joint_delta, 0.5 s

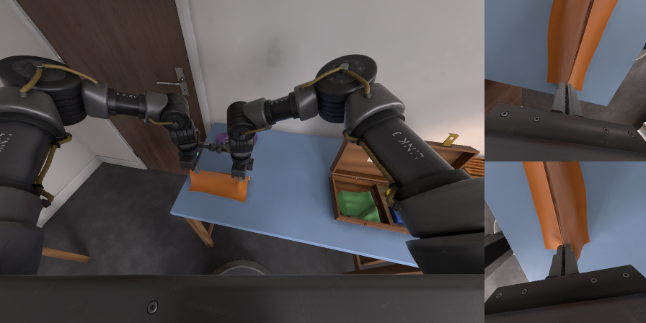R joints 97 -4 -116 90 -63 7 104, 483 5 90, 0 0 -100, 99 -17 0, 3. L joints 99 22 -120 99 -63 4 66, 521 188 91, 0 0 -100, -99 17 0, 3. Torso joints 737. Base. Head 0 52. Camera 126 1 646, 62 0 -78, 0 -100 0

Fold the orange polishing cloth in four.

R541540508521492532442499 L533477522510475532571499 T501 E500500
